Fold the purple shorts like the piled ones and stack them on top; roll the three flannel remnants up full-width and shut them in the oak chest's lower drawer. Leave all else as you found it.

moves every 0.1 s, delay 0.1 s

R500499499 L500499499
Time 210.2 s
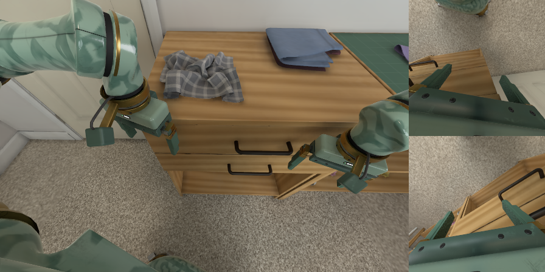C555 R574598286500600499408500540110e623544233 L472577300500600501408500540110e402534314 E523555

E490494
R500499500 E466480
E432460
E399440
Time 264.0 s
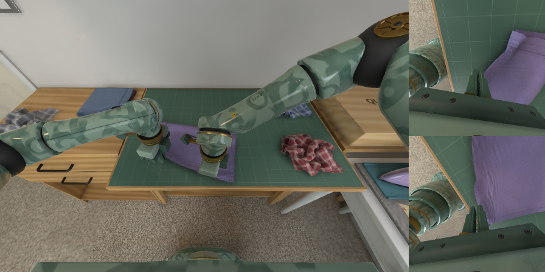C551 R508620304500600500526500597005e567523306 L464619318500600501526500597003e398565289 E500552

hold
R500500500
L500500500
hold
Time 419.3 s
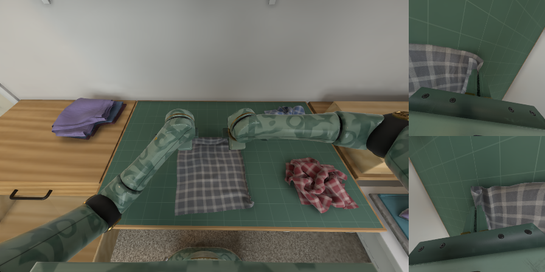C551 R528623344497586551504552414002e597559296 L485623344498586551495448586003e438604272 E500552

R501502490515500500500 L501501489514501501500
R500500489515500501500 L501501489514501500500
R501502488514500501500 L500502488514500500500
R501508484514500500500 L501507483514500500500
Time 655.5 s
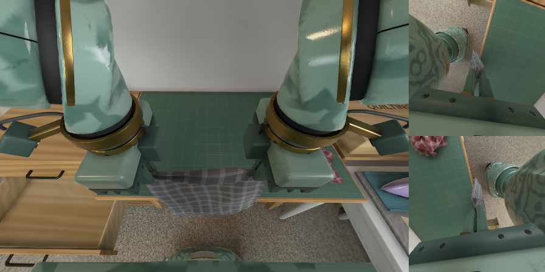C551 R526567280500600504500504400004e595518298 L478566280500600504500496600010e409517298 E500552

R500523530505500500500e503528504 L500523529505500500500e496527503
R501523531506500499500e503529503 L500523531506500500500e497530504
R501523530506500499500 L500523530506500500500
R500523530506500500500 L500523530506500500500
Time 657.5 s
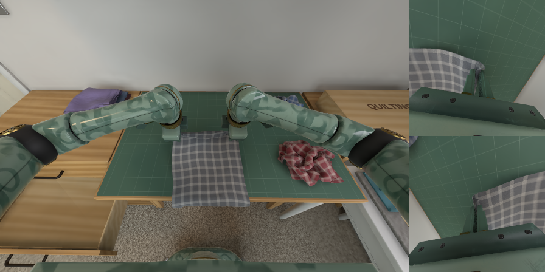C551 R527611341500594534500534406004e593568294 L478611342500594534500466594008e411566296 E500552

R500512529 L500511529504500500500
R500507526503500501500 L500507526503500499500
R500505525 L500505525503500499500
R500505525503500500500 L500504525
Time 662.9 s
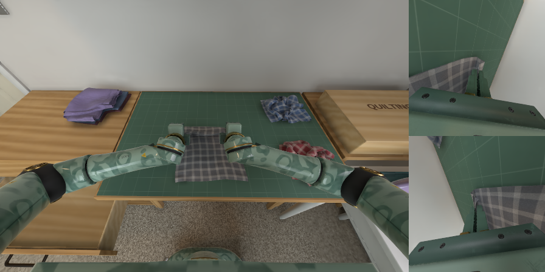C551 R527622354501559581499581441004e594587281 L478622354500559581500419559003e410585283 E500552

R500499522496500500500e494488514 L500498522495500500500
R500500521496500500500 L500499521496500500500
R500502519497500500500 L500502519497500500500
R501503516498500500500 L500504517498500500500
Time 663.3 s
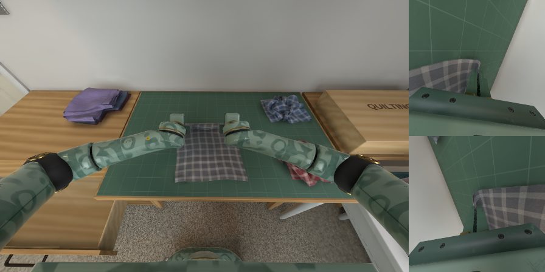C551 R527623363501564577500577436004e591583286 L478622363500564577500423564003e413581288 E500552

R501504515 L500505515
R500504515499500500500 L500505515499500500500
R500505515498500500500 L500504515498500500500
R500505512 L499505512499500500500
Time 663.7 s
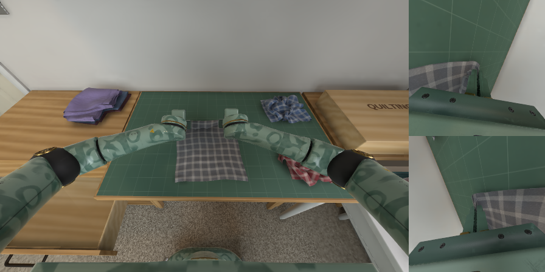C551 R527625370501566575500575434004e588581289 L478625370500566575500425566003e416580291 E500552

R500507503502499500500 L500507503502500500500
R500508495504499500500 L500508495503500500500
L500505494
L500501497501500500500
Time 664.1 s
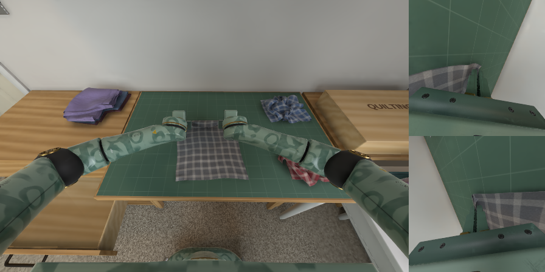C551 R527628371500564577500577436004e586582289 L478627371500565576500424565003e418581291 E500552

R500500499
hold
hold
R500499500500500500509 L500500499500500500509
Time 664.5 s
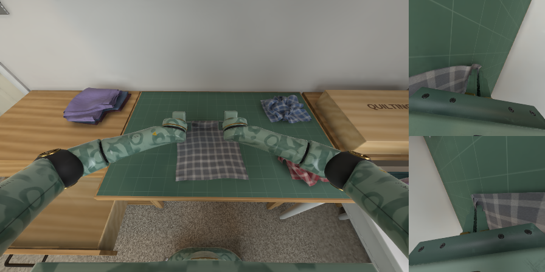C551 R527628371500564577500577436004e587582289 L478628371500564577500423564003e418581290 E500552

R500498500 L500499499
R500497495499500500500 L500499494498500500500
R500495491498500500500 L500497491
R500493490498500500500 L500494489497500500500
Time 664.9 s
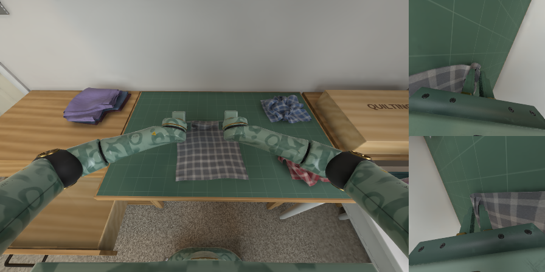C551 R527627369500565576500576435013e587582289 L478627370500565576500424565012e417581290 E500552

R500493491497500500503 L500493490497500500504
R500492495493501500500 L499491495493500500500
R500490500489501500503 L499491501490500500503
R500489503488500500500 L500489504488500500500
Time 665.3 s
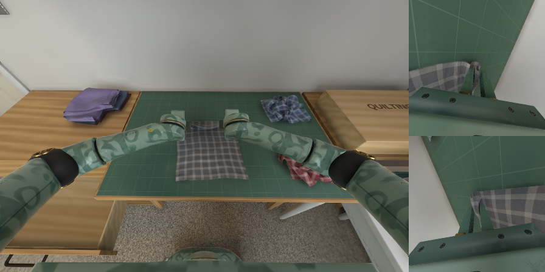C551 R527624367501570571500571430019e588581289 L478624367500570571500429570019e416580290 E500552

R500489503487500500504 L500489503487500500503
R499489501487500500500 L500488502487500500500
R500489502487500500503 L500489502487500500504
R500494501486500501500e491484512 L500493501486500500500
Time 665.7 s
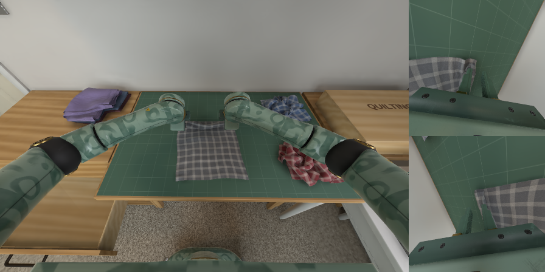C551 R527620368501582557500557418026e585576293 L478620368501582557500443582026e418575295 E500552

R500497500484500501504e488485512 L500497500484500501503
R500499498483500500500 L500500499483500501500
R499500498483500500503 L500500499483499500504
R500499498483500500500 L500499499484499500500
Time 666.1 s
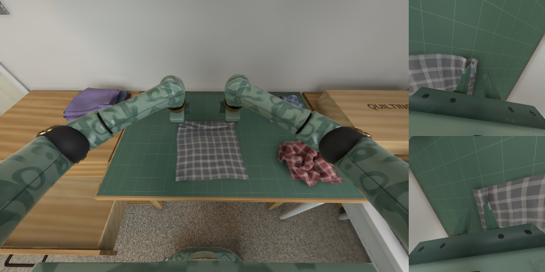C551 R527619368500593536500536407033e581570298 L478619368500593536501464593033e424570299 E500552

R500499498484500500504 L500499499484500500503
R500498499484500500500 L500498499484500500500
R500499498485500500500 L499498498485500500500
R499499498490500500500 L500498498490500500500
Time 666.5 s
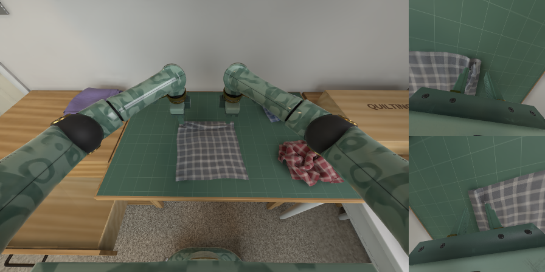C551 R527619368500599513500513401037e572565302 L478619368500599513500487599036e433565303 E500552

L500499499
R500499499
hold
R501499500
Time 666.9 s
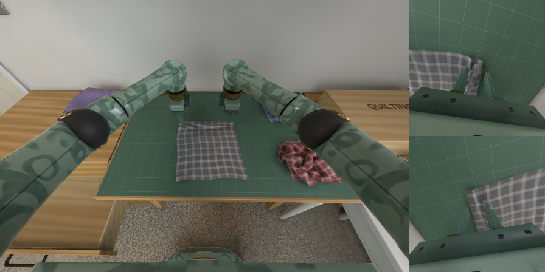C551 R527619367500600507500507400037e567563303 L478618368500600507500493600036e437563304 E500552

R500498500 L500498499
Re505505503 Le495502504
Re509510505 Le492507507
Re510514507 Le491512507
Re509512507 L500499500e492512507
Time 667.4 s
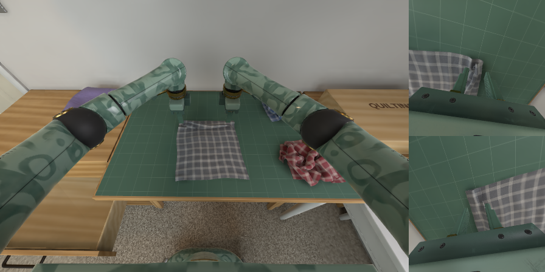C551 R527616366500600507500507400037e569562303 L478616366500600507500493600036e435561304 E500552

R500499499e507512506 Le494510506
R500500499e506509505 L500499499e496508505
Re503506503 L500500500e498505503
hold
